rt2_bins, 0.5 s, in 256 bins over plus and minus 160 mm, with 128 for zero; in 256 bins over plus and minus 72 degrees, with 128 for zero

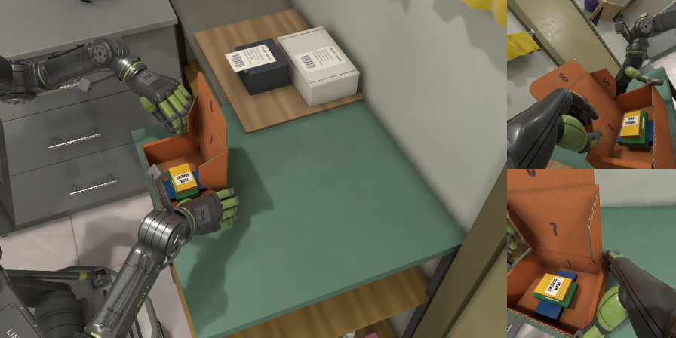R 410 -79 810, -9 67 -74, 99 2 -11, 96, tips 20 -36 108, 23 130 107, 4 126 111, -12 124 110, -29 119 90. L 425 80 886, 27 -49 -83, -41 72 -56, 18, tips 15 -30 125, 22 -64 126, 4 -62 125, -12 -62 121, -28 -66 109. Base. Camera 295 -752 1728, 22 60 -77, 93 -37 -1

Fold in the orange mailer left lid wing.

0 128 128 128 128 128 128 0 128 128 128 128 128 128 128 128 128 128 128 128 128 128 128 142 102 122 136 133 130 209 128 128 128 127 129 128 128 128 128 128 128 128 128 128 128 128 128 128
